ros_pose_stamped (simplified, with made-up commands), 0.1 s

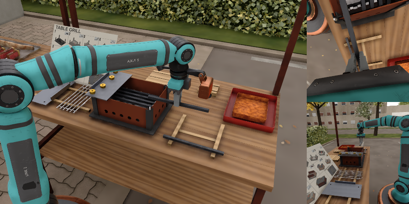R 618 -238 173, 0 -1 -100, 96 27 0, 11. Base. Camera -106 -711 796, 62 52 -59, 64 -77 0
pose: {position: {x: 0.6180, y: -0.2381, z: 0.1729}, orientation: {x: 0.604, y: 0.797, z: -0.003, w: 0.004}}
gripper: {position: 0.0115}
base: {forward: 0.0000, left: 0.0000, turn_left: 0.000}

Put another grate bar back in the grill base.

pose: {position: {x: 0.6131, y: -0.1532, z: 0.1723}, orientation: {x: 0.603, y: 0.797, z: -0.009, w: 0.010}}
gripper: {position: 0.0005}
base: {forward: -0.0001, left: 0.0000, turn_left: 0.000}
